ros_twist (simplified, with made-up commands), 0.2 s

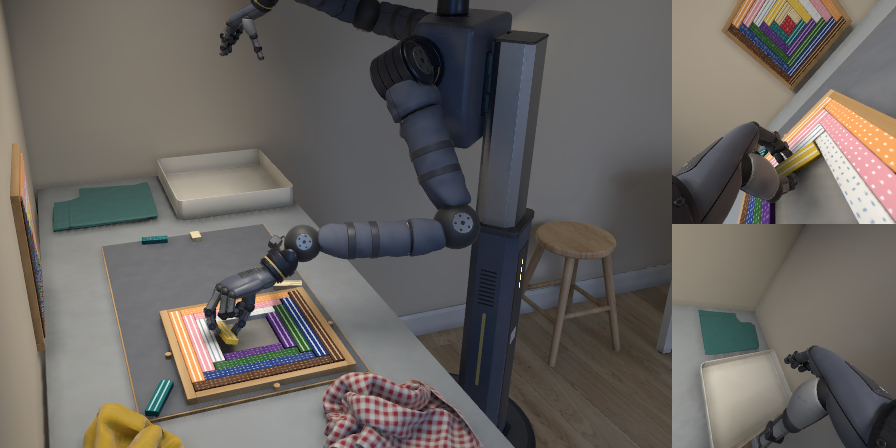R 622 4 430, 0 0 -100, 100 0 0, 96, tips 15 -12 123, 21 106 124, 4 106 125, -13 107 122, -28 104 102. L 241 629 41, 8 37 -93, -65 -69 -33, 21, tips 15 -29 124, 24 -65 126, 6 -65 125, -10 -40 63, -21 -39 57. Base. Camera -516 1609 804, 43 -81 -40, -88 -47 1

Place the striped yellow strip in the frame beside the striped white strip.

right_twist: {linear: {x: 0.000, y: 0.000, z: 0.000}, angular: {x: 0.00, y: 0.00, z: 0.00}}
right_gripper: {position: 0.096}
right_thumb: {thumb_x: 0.000, thumb_y: 0.000, thumb_z: 0.000}
right_index: {index_x: 0.000, index_y: 0.000, index_z: 0.000}
right_middle: {middle_x: 0.000, middle_y: 0.000, middle_z: 0.000}
right_ring: {ring_x: 0.000, ring_y: 0.000, ring_z: 0.000}
right_little: {little_x: 0.000, little_y: 0.000, little_z: 0.000}
left_twist: {linear: {x: -0.002, y: 0.001, z: -0.013}, angular: {x: -0.14, y: -0.19, z: 0.00}}
left_gripper: {position: 0.018}
left_thumb: {thumb_x: 0.000, thumb_y: 0.000, thumb_z: 0.000}
left_index: {index_x: 0.000, index_y: 0.000, index_z: 0.000}
left_middle: {middle_x: 0.000, middle_y: 0.000, middle_z: 0.000}
left_ring: {ring_x: 0.000, ring_y: 0.000, ring_z: 0.000}
left_little: {little_x: 0.000, little_y: 0.000, little_z: 0.000}
cmd_vel: {linear: {x: 0.000, y: 0.000}, angular: {z: 0.00}}
